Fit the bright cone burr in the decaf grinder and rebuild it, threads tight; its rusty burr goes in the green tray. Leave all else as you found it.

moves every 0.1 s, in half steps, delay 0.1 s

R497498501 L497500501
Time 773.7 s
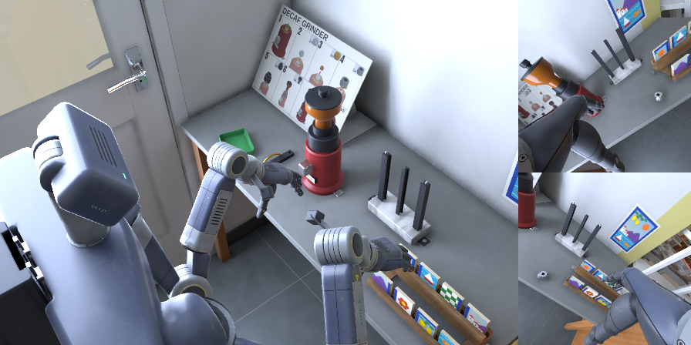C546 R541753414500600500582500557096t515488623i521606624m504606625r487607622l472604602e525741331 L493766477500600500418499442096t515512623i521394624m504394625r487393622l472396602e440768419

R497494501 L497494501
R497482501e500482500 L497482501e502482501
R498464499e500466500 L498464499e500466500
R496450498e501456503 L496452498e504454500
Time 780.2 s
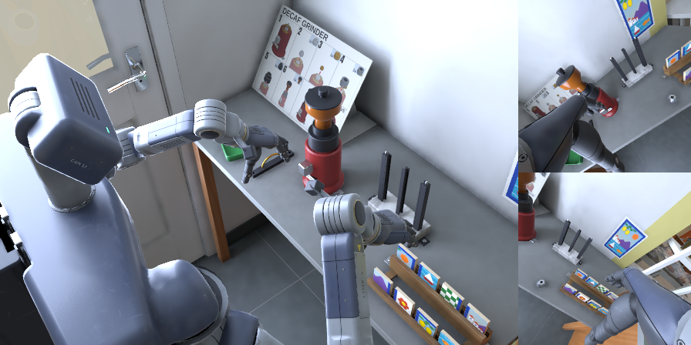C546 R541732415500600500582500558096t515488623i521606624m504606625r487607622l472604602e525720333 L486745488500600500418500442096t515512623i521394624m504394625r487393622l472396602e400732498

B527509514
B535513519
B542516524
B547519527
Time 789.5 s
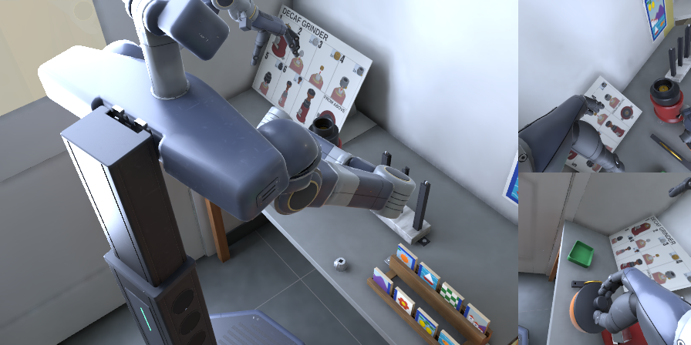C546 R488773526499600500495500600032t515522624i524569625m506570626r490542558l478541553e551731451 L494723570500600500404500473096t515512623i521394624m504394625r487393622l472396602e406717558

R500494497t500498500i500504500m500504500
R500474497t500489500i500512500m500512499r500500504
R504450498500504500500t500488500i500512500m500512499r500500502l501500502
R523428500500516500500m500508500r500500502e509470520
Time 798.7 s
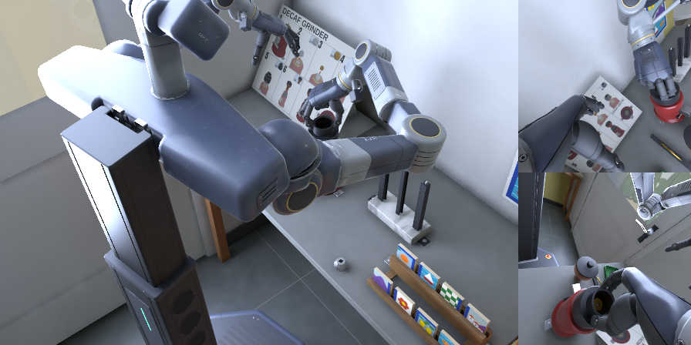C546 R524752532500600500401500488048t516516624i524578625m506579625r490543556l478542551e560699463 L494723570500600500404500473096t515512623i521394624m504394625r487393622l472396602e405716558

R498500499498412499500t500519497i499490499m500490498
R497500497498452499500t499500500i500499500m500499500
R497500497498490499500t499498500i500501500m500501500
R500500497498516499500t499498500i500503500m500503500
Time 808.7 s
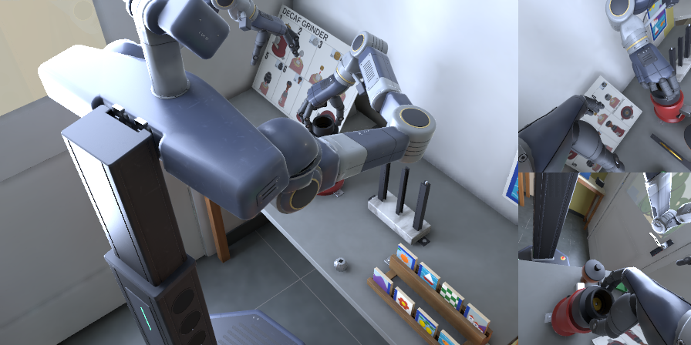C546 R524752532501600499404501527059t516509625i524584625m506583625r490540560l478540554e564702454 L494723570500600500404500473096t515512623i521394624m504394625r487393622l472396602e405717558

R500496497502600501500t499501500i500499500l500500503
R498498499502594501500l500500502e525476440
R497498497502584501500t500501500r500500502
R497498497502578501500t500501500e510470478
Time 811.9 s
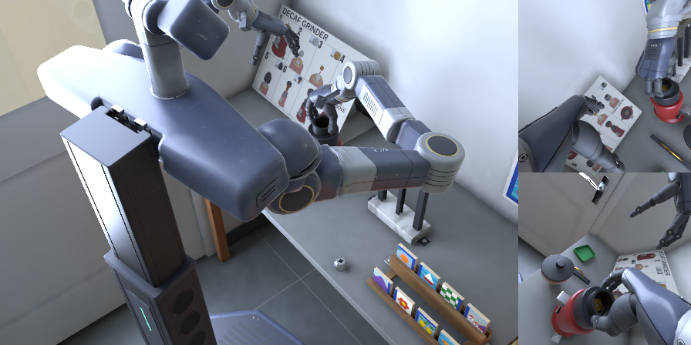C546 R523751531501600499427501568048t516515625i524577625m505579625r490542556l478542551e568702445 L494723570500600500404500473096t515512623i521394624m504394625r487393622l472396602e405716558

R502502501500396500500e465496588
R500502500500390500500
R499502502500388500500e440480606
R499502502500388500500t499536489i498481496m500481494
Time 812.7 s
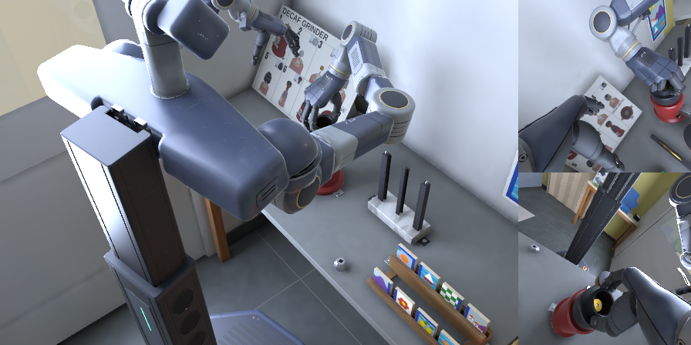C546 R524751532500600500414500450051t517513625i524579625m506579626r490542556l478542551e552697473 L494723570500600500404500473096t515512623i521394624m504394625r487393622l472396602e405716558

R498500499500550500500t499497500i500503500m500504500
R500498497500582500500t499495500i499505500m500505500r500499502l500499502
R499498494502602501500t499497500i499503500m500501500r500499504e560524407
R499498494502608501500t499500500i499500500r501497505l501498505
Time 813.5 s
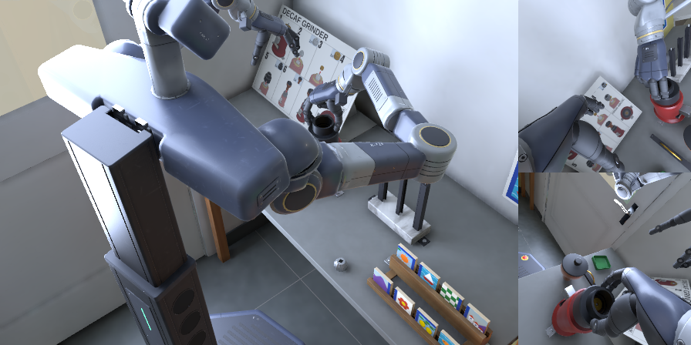C546 R524751532500600499424501565058t515510625i524583625m506583626r490540564l478540557e569700443 L494723570500600500404500473096t515512623i521394624m504394625r487393622l472396602e405716558

R497498497502578501500r500500502l501500501e513464474
R498498496500576500500l501500501e503496490
R497498497500576500500e493544499
R498500499500580500500l500499501e487550516
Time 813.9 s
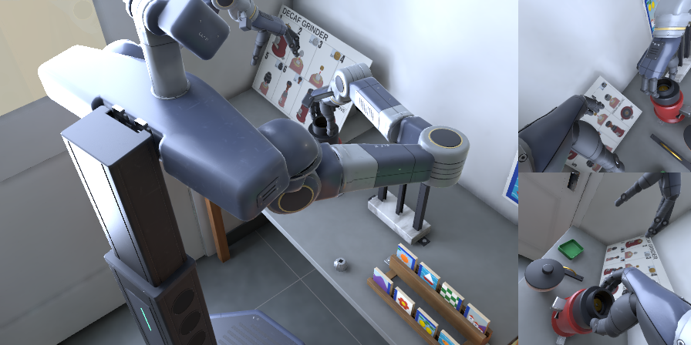C546 R523751531500600499473501596058t515510625i524583625m506583626r490540566l479540558e570699439 L494723570500600500404500473096t515512623i521394624m504394625r487393622l472396602e405716558

R500498500500586500500
R500498500501594498500
R500498500501600498500e467516576
R500500500500606500500i500499500m501499500
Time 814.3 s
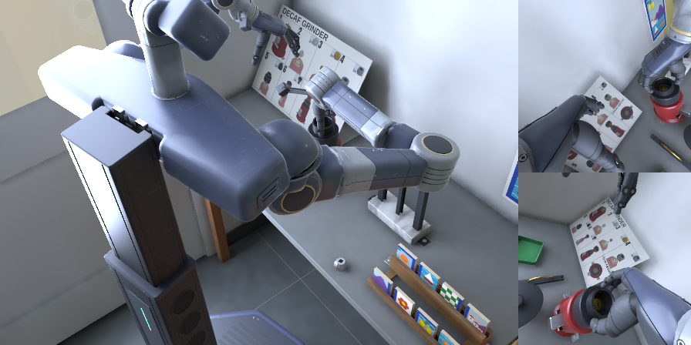C546 R523751532499600500537500593058t515510625i524583625m506583626r490540566l478539559e565705450 L494723570500600500404500473096t515512623i521394624m504394625r487393622l472396602e405716558

R501500498498608499500t500504500i500495500m501495500e444512598
R500500497498608499500e439504595
R498498496498582499500t500504500i500495500m500494500e452496569
R498500496497538497500t500499500i500495500m500499500
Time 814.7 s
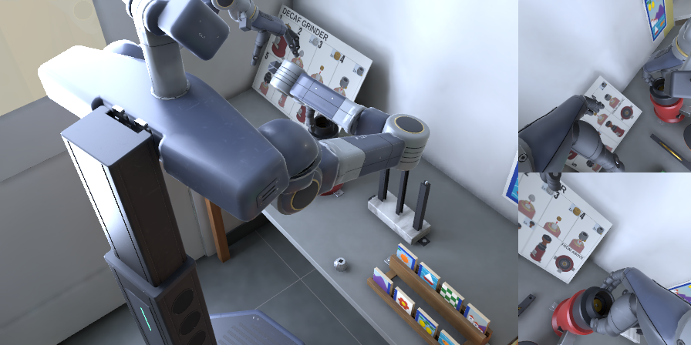C546 R523751532499600502591500540052t515512625i524579626m507580626r490540566l478539559e555706467 L494723570500600500404500473096t515512623i521394624m504394625r487393622l472396602e405716558

R499500494496510499500t500507499m499494498
Rt501522496i499490498m499487496r500500497l501500498
Rt503536491i498483496m499481494
R499500494500470500500t502536490i498482496m499481494r500500497l501501497
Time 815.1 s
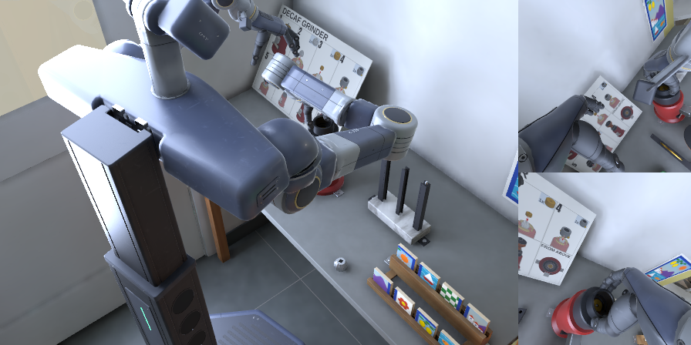C546 R523751532500600500595500532049t516514624i525578625m506579625r490540564l479539558e553706469 L494723570500600500404500473096t515512623i521394624m504394625r487393622l472396602e405717558

R499500494500426500500t502537490i497480496m499479494r500500497e547488442
R501500493500398500500m500479494l501500498
R502500494499390502500t502537489r500500497l500500498e560480404
R502500494497390500500l500500498
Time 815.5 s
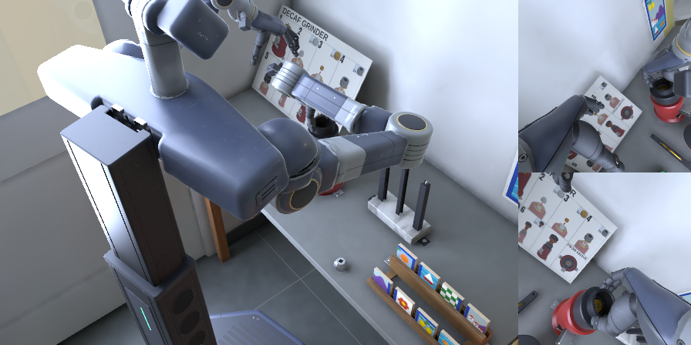C546 R523751532499600500564500577048t516515624i524577625m506578625r490540561l479540555e564703453 L494723570500600500404500473096t515512623i521394624m504394625r487393622l472396602e405717558

R499500494500390500500t501537489r500501497l500500498e537468419
R499502494500400500500e531436440
R501502496502416501500t500537489r500501498l500501498e519420467
R503502497502428501500e507444488
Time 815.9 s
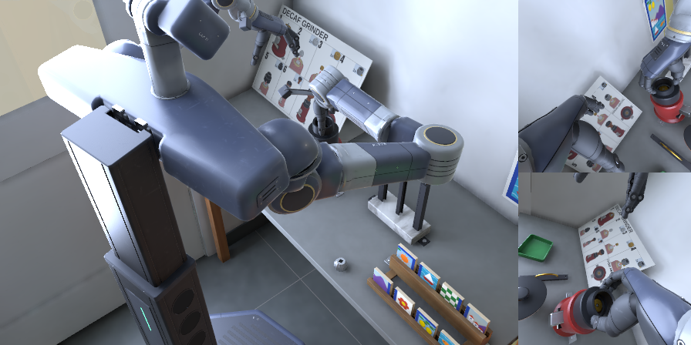C546 R523751532500600499492501600047t516515624i524577625m506578625r490541558l479540553e571690441 L494723570500600500404500473096t515512623i521394624m504394625r487393622l472396602e405716558

R504500498500430500500
R504500498500430500500r500501499l500501499
R504500498500428503500
R503502500499422502500e486540533
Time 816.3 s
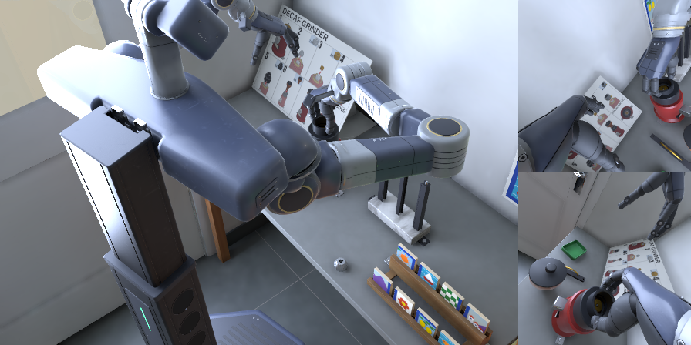C546 R523751532500600499444501583048t516515624i524577625m506578625r490542557l478541551e570694441 L494723570500600500404500473096t515512623i521394624m504394625r487393622l472396602e405717558

R503502500500410500500r499501499
R503502500500398500500
R502502501500392500500e457506591
R502502501500388500500
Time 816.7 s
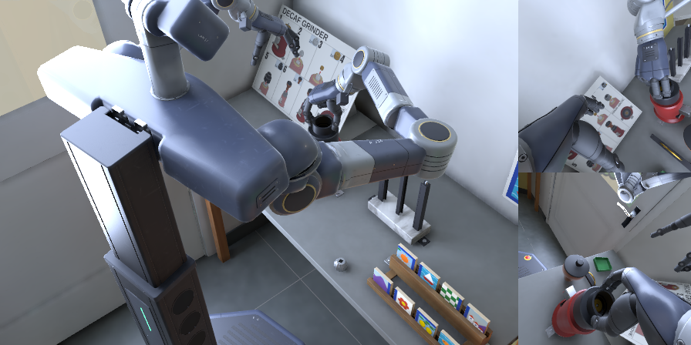C546 R523751531501600500402501518047t516515624i524577625m506578625r490543556l478542551e564698456 L494723570500600500404500473096t515512623i521394624m504394625r487393622l472396602e406716558

R500502500500388500500
R500500500499398502500e429480597
R497496500497438500500
R497494500500478500500t499537489
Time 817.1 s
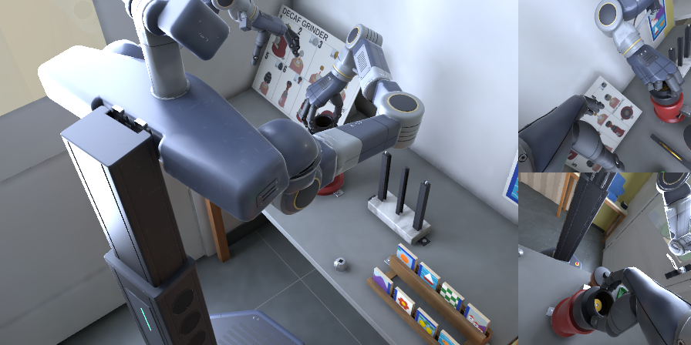C546 R524750532500600500411500454047t516515624i524577625m506578625r490543556l478542551e552695473 L494723570500600500404500473096t515512623i521394624m504394625r487393622l472396602e405716558

R500492497
R500492497
R498494496
Rt504537490
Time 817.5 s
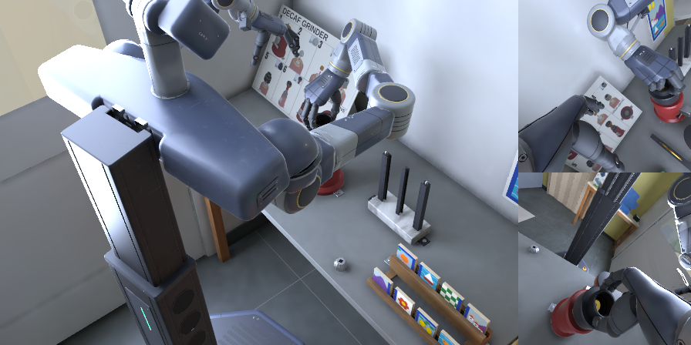C546 R523749532500600500413500451047t511515624i524576625m506579626r490543556l478542551e552694473 L494723570500600500404500473096t515512623i521394624m504394625r487393622l472396602e405716558

hold
hold
R500478497t506535490i498483496m500481494
R501458496t505531493i498485497m500483495
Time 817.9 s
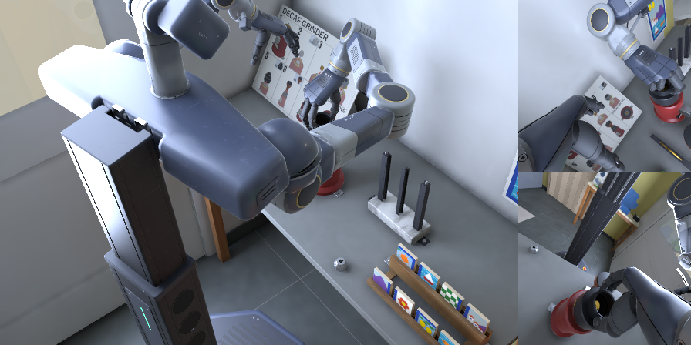C546 R523749532500600500413500451047t512515624i524576625m506579626r490543556l478542551e552694473 L494723570500600500404500473096t515512623i521394624m504394625r487393622l472396602e405716558

R503448493500508500500t505528494i498487498m500484496
R508448483500518500500t503525495i498488498m500485496
R523466462500540500500t503524496m500486497e552490436
R535488441500562500500t502523496i498489498m500487497e573502394
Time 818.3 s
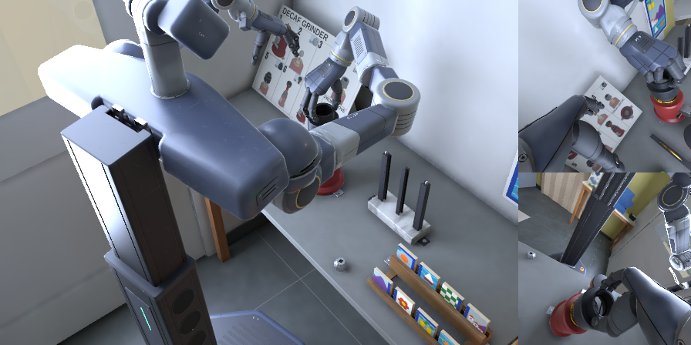C546 R524738530500600500408500460048t514514624i524576625m506578626r490543556l478542551e559690466 L494723570500600500404500473096t515512623i521394624m504394625r487393622l472396602e405717558

R533508424500572500500t502522496e572518370
R520524418500574500500i499490498m500488497e556530360
R492544424500572500500t501521496e537536365
R468562435500568500500e520538380
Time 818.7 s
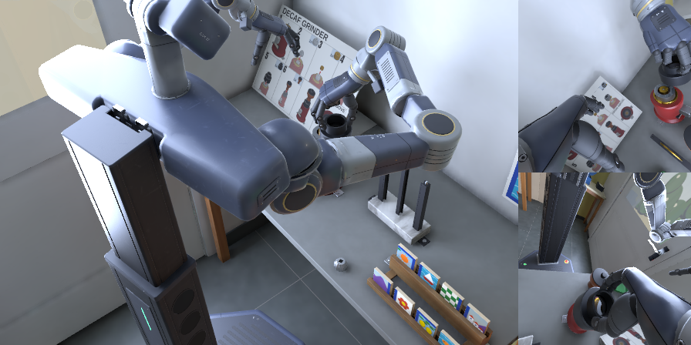C546 R531742514501600500401501513048t514514624i524576625m506578626r490543556l478542551e571696437 L494723570500600500404500473096t515512623i521394624m504394625r487393622l472396602e405716558

R451572450502562501500e506536407
R446578464502554501500t501521497e498534436
R450586475500544503500e493536461
R457592483500536503500e492538475
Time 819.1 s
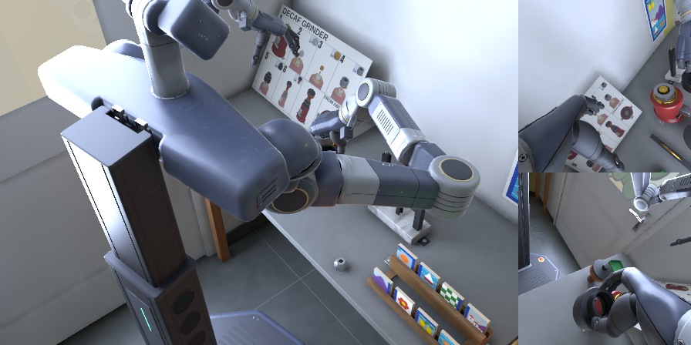C546 R520759505501600499416501554049t514513624i524576625m506578626r490543556l478542551e571703421 L494723570500600500404500473096t515512623i521394624m504394625r487393622l472396602e405717558

R466594488502528501500
R476594491501520498500
R485588493501510498500t502521497i498491499m501489498
R493578497500504500500e486538504
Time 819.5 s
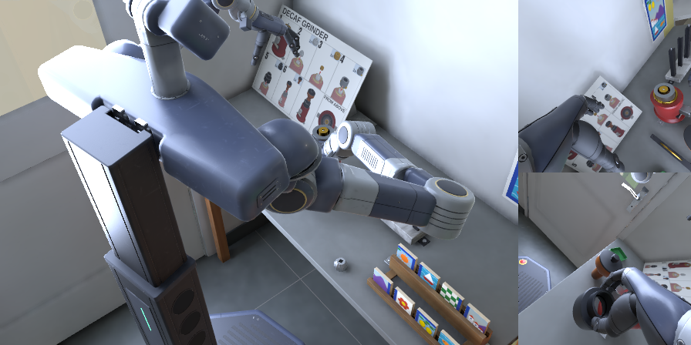C546 R514780503500600499427501569049t514513624i524576625m506578626r490543556l478542551e568713419 L494723570500600500404500473096t515512623i521394624m504394625r487393622l472396602e405716558

R498556499
R500534497t501516498i499493499m500492498
R500514497t500505500i500497500m500497500
Rt500499500i500501500m500501500
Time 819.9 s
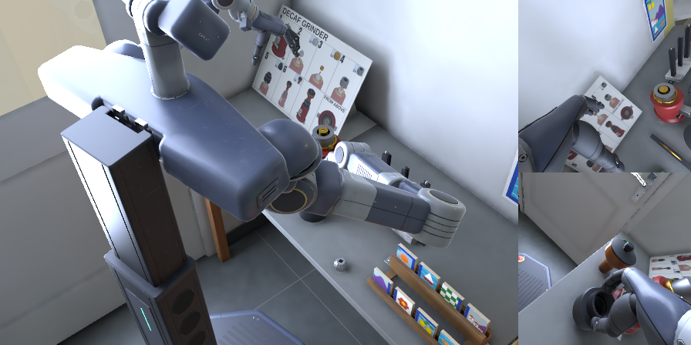C546 R514790502500600499428500569050t514513624i524576625m507578626r490543556l478542551e567717420 L494723570500600500404500473096t515512623i521394624m504394625r487393622l472396602e405716558

R500498500t500498500i500502500m500502500
Rt500497500i500504500m500503500
Rt500496500i500504500m500504500
Rt500497500i500505500m500504500r500500503l500498504
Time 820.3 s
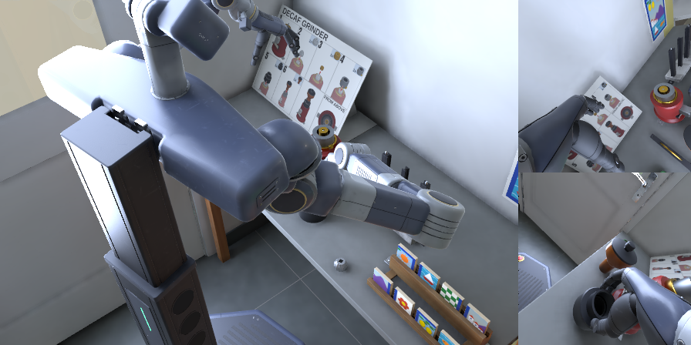C546 R514790503500600499428500569057t514509624i524580626m507581626r490543556l478542551e567717420 L494723570500600500404500473096t515512623i521394624m504394625r487393622l472396602e405717558

Rt501500500m500503499r500499504l500499503
Rr500498507l501498506
Rt500502500r500499504l501500503
Rr500501503l500500503
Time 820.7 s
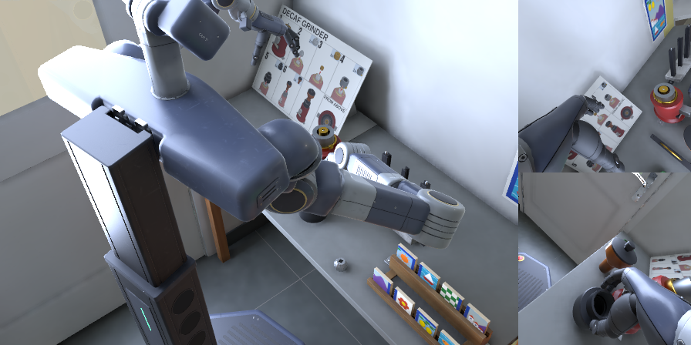C546 R514790503500600499428500569060t515509624i524584626m507584625r490541562l478540557e567717420 L494723570500600500404500473096t515512623i521394624m504394625r487393622l472396602e405717558

Rt500501500r500500502l500500502
Rr500500502
hold
R497498497r500499501l501500501
R497488497
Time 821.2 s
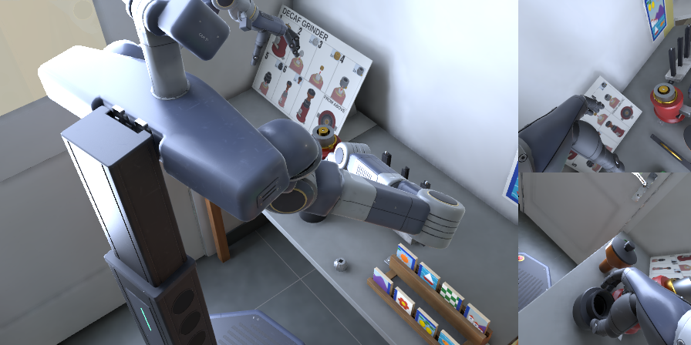C546 R514790503500600499428500569059t515510624i524584626m507584625r490541565l478539559e567717420 L494723570500600500404500473096t515512623i521394624m504394625r487393622l472396602e405717558

R498470499r500499501
R500446500501502498500t500498500i500503500m499502500
R500422503500506500500e516458500
R502408510500512500500e517452504
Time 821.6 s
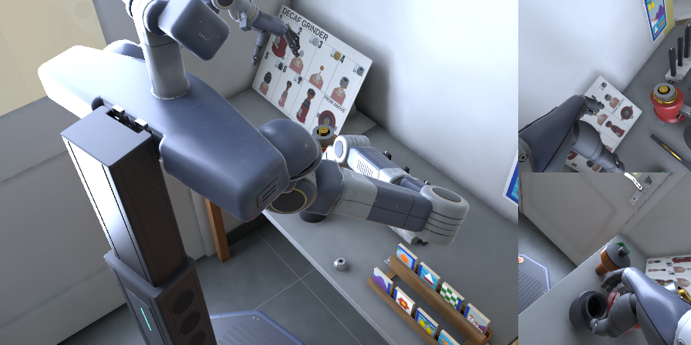C546 R514777503500600499430500572063t515508624i524586626m506586625r490540566l479539559e569712420 L494723570500600500404500473096t515512623i521394624m504394625r487393622l472396602e405716558

R505406517500518500500e515452510
R509410530500522500500e513456518
R515416545500528500500e509456533
R519428559500532500500e506462543
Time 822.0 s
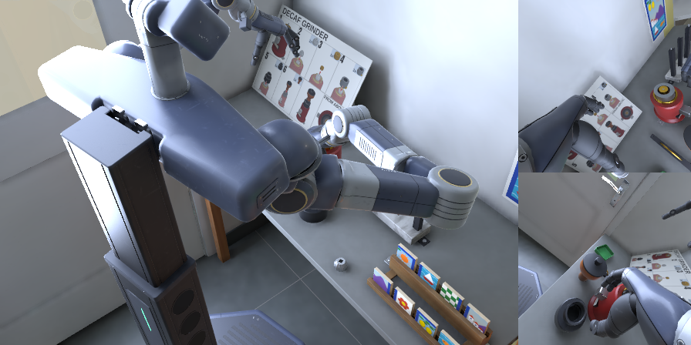C546 R516760510500600500442500582063t515508624i524586626m506586625r490540566l479539559e572701423 L494723570500600500404500473096t515512623i521394624m504394625r487393622l472396602e405717558

R522442572500536500500e503466554
R523460580500538500500e498478560
R526480583500540500500e492486563
R521506566502532501500e491498549
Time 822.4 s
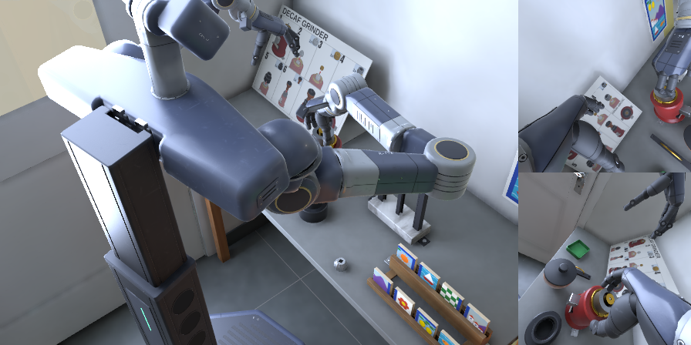C546 R522751529499600499470501595063t515508624i524586626m506586625r490540566l479539559e571696436 L494723570500600500404500473096t515512623i521394624m504394625r487393622l472396602e405716558

R511536534503518500500
R504546508501508498500t500505500i500496500m500495500
R500538497
R500524497t500505500i500495500m500495500
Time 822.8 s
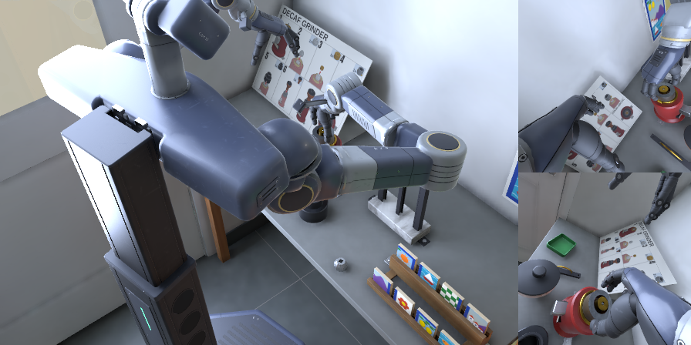C546 R523758532500600499476501597057t515511624i524583626m506582625r490540566l479539559e570700440 L494723570500600500404500473096t515512623i521394624m504394625r487393622l472396602e405716558

R500512497t500499500i500495500m500495500
R500504497i500495500m501500500
Ri500495500
Rt500501500i500499500m500499500
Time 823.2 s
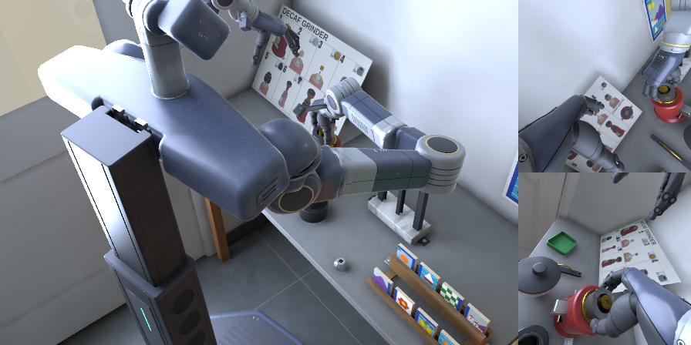C546 R523760532500600499476501597055t515510624i524578626m507581625r490540566l479539559e570701440 L494723570500600500404500473096t515512623i521394624m504394625r487393622l472396602e405716558

Rt501509499i499496499m500495499r500500499l500500499
Rt501517499i499493499m500492499r500500497l500500497
Rt501521498i499490499m500490498
R498496499i499490499r500500497l501501497
R498480499t501521497i499488499m499488498r500500497
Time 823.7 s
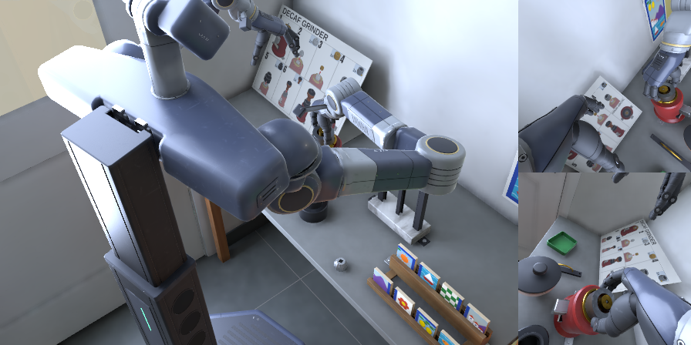C546 R523760532500600499476501597051t515513625i524578626m506580625r490540562l479540556e570701439 L494723570500600500404500473096t515512623i521394624m504394625r487393622l472396602e405717558

R498460499i499488498l501501498
R500444497r500500497l500500498e506468499
R501440493e506460499
R510450472500506500500r500501497l500500498
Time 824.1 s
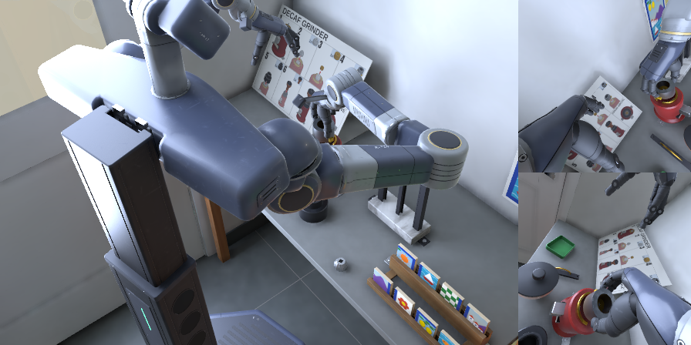C546 R523749531500600500476500597051t515512625i524577625m506579626r490540559l479540553e571694439 L494723570500600500404500473096t515512623i521394624m504394625r487393622l472396602e405717558

R523466446500514500500
R535488425500518500500
R540506412500520500500r500501499l500501499
R541520407500520500500e499512396
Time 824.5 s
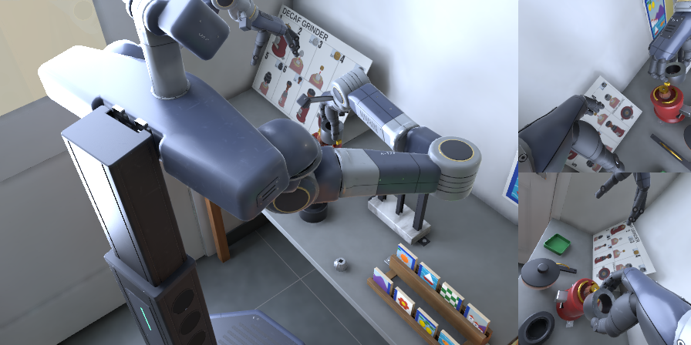C546 R531747514500600500490500600051t515512625i524577625m506579626r490541557l478541552e573693423 L494723570500600500404500473096t515512623i521394624m504394625r487393622l472396602e405717558

R539530411500518500500e491514393
R537542416500518500500r500501499l500500499e482516401
R534552420499518502500
R531562427497516500500
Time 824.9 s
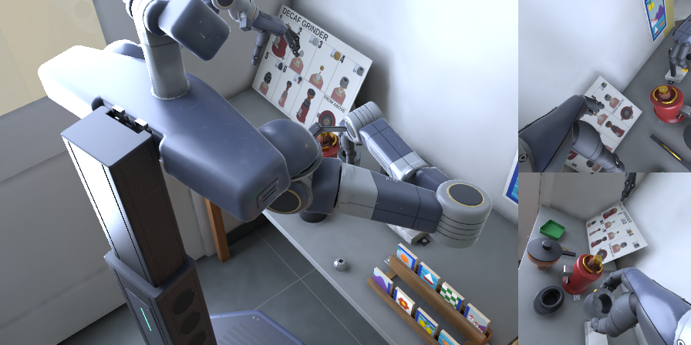C546 R539756498499600500502500600051t515512625i524577625m506579626r490542556l478541551e569698400 L494723570500600500404500473096t515512623i521394624m504394625r487393622l472396602e405716558

R526572436498514499500
R523582446500514500500
R520588457500514500500
R512592469500512500500
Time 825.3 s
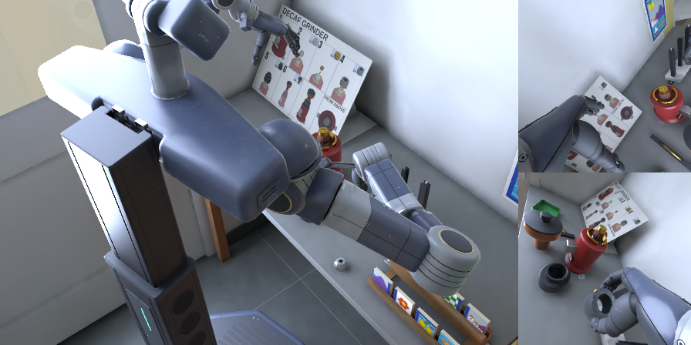C546 R544774487499600500513500599051t515512625i524577625m506579626r490542556l478541551e560708385 L494723570500600500404500473096t515512623i521394624m504394625r487393622l472396602e405716558

R506594479500508500500e467556486
R504586488498506499500e474550497
R502574494e479544504
R500552497e485530506
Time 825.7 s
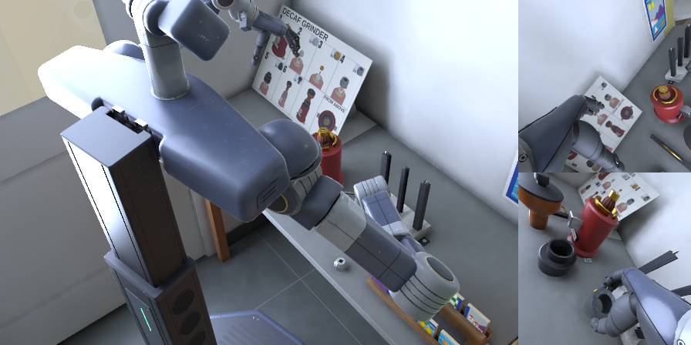C546 R545793484499600499518501598051t515512625i524577625m506579626r490542556l478541551e553720384 L494723570500600500404500473096t515512623i521394624m504394625r487393622l472396602e406716558

R498534499t500516498i499492499m501492498r500501500e492518504
Rt500506500i500497500m500497500r500501500e497508503
Rt500499500i500501500m500501500r500499500
R498496499t500498500i500502500m499502500r500499500
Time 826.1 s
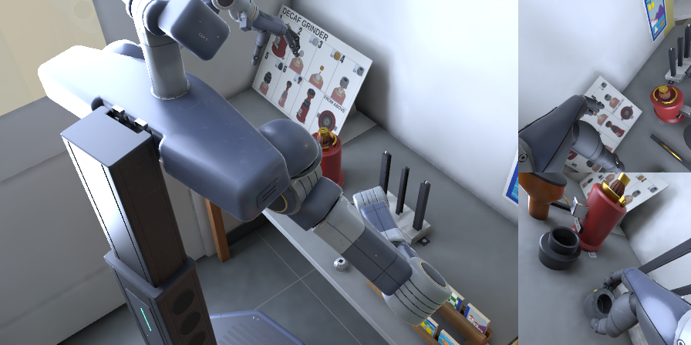C546 R545798484499600499518501598054t514510625i524579626m506580626r490542556l478541551e552722384 L494723570500600500404500473096t515512623i521394624m504394625r487393622l472396602e405717558

Rt500497500i500503500m500503500
Rt500497500i500504500m500504500
Rt501496500i500507500m500506500r500499504l501499503
Rt501499500l500499503
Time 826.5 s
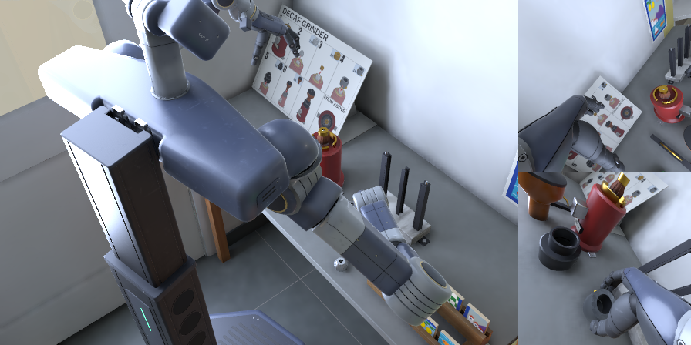C546 R545797484499600499518501598062t515507625i524583626m506584626r490542557l478541551e552722384 L494723570500600500404500473096t515512623i521394624m504394625r487393622l472396602e405716558

R498496499r500499507l501498506
R498476499m501500500l500499503
R497454500t500503500i499496500m501496500r500499505l501499505
R490432515500504500500t500511500i499488500m500488500
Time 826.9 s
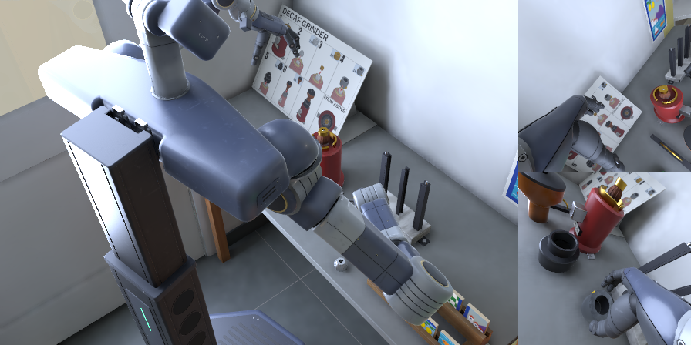C546 R545791484500600499518501598061t515508625i524584626m507584626r491540565l479539558e553720383 L494723570500600500404500473096t515512623i521394624m504394625r487393622l472396602e405716558

R484418533500508500500t500511500m500488500e520496526
R475418550500514500500t500510500i500489500m500489500e521516550
R468422562500522500500t500508500e519536575
R465428569500532500500t500503500e515550602
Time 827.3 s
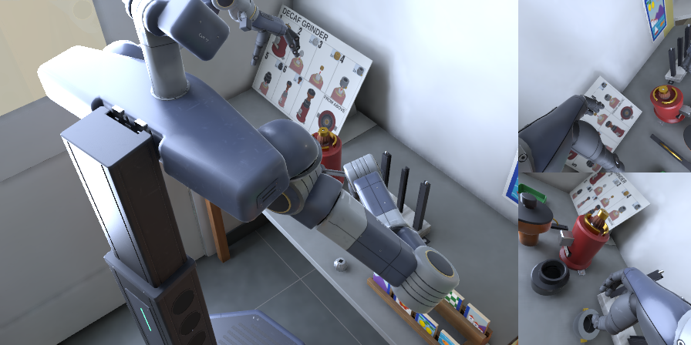C546 R540773496499600500531501595035t515521625i524571626m506571626r491540566l479539559e557723393 L494723570500600500404500473096t515512623i521394624m504394625r487393622l472396602e406717558

R465430572501540498500e511548627
R465434572501550498500t500504499i500497499m500497499e507536650
R465440572500556500500t500502500i500500499m500500499e498520668
R466446570498562499500i500501500e492494676
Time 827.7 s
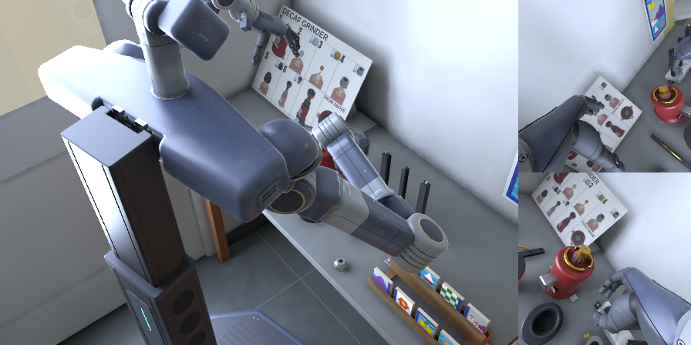C546 R532759512499600500565501576031t515523624i524569625m506570625r491540566l479539559e559731424 L494723570500600500404500473096t515512623i521394624m504394625r487393622l472396602e406717558

R465450569498568499500m500501500e483466677
R467456563501564498500e469464653
R470466553501558498500e456472621
R474478545500554500500e470442604
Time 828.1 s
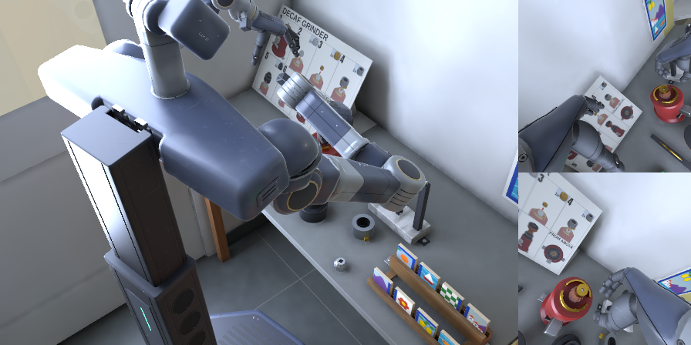C546 R527752524499600500590500543033t515523625i524571625m506570625r491540566l479539559e553724457 L494723570500600500404500473096t515512623i521394624m504394625r487393622l472396602e405716558

R477500541500552500500e485416588
R485520534500548500500e482428570
R492528519500530500500e486456540
R496526505t500506500i500496500m500496500e497478513
